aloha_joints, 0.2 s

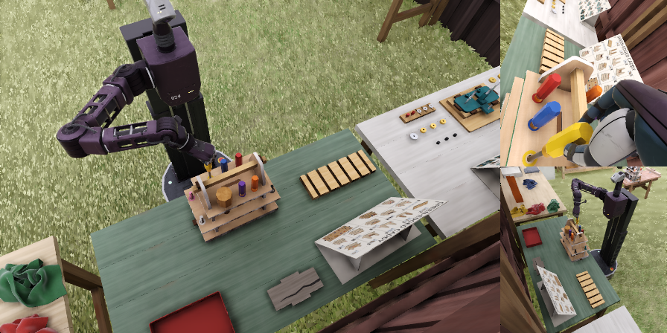R joints 105 47 -93 121 92 -56 18, 435 -39 368, 0 1 -100, 52 85 1, 12, tips 13 22 104, 13 55 105, 5 38 53, -9 36 47, -19 35 43. Torso joints 782. Base. Camera 994 -180 1300, -43 24 -87, 47 88 1
[1.828, 0.826, -1.617, 2.107, 1.608, -0.975, 0.318, 0.14, 0.013, 0.022, 0.104, 0.013, 0.055, 0.105, 0.005, 0.038, 0.053, -0.009, 0.036, 0.047, -0.019, 0.035, 0.043, 0.782, 0.000, 0.000, 0.000]

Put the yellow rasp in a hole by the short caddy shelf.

[1.774, 0.834, -1.659, 2.131, 1.519, -0.924, 0.341, 0.00, 0.014, 0.034, 0.101, 0.015, 0.045, 0.102, 0.005, 0.038, 0.053, -0.009, 0.036, 0.047, -0.018, 0.035, 0.043, 0.782, 0.000, 0.000, 0.000]
